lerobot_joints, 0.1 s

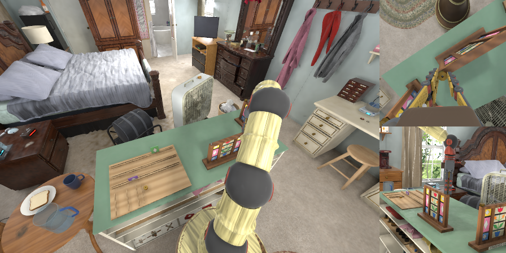R joints 63 25 23 71 0 60 162, 341 -600 255, 0 0 -100, 70 71 0, 24. Torso joints 293. Base. Camera 39 135 950, 56 -45 -69, -63 -78 0
{"j1.pos": 62.8, "j2.pos": 25.4, "j3.pos": 23.4, "j4.pos": 70.6, "j5.pos": 0.4, "j6.pos": 60.4, "j7.pos": 161.7, "grip.pos": 18, "t1.pos": 293.1, "forward.pos": 0.0, "left.pos": 0.0, "turn_left.pos": 0.0}

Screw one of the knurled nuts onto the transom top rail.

{"j1.pos": 62.9, "j2.pos": 25.7, "j3.pos": 23.4, "j4.pos": 70.4, "j5.pos": 0.4, "j6.pos": 60.4, "j7.pos": 161.7, "grip.pos": 26, "t1.pos": 293.0, "forward.pos": 0.2, "left.pos": 0.0, "turn_left.pos": 0.0}
